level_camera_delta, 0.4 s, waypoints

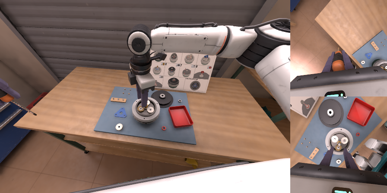R -14 354 284, 0 100 0, 38 0 -92, 42. L -445 237 201, 0 100 0, 67 0 74, 29. Base. Head -8 49. Camera 508, 0 75 66, 100 0 0

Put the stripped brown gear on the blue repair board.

R499562499500499500500 L500500500500500500471 B500500500
